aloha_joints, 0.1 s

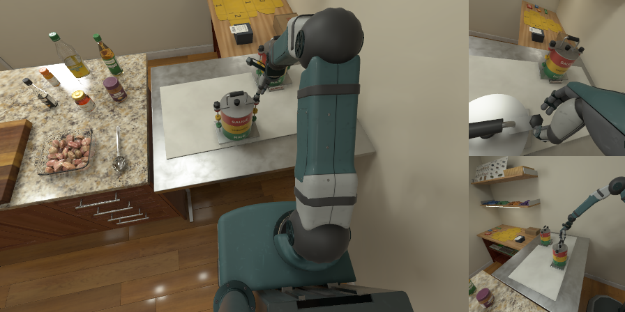R joints 2 43 94 21 34, 657 13 247, -16 34 -93, 82 -47 -31, 34, tips 15 23 124, 24 71 125, 7 71 126. Torso joints 881. Base. Head -4 62. Camera 4 168 934, 46 -3 -88, -7 -100 0
[0.031, 0.753, 1.640, 0.369, 0.594, 0.35, 0.015, 0.023, 0.124, 0.024, 0.071, 0.125, 0.007, 0.071, 0.126, 0.881, 0.000, 0.000, 0.000, -0.074, 1.086]

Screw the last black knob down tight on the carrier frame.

[0.005, 0.751, 1.657, 0.293, 0.223, 0.35, 0.015, 0.022, 0.124, 0.024, 0.071, 0.125, 0.007, 0.071, 0.126, 0.881, 0.000, 0.000, 0.000, -0.074, 1.085]
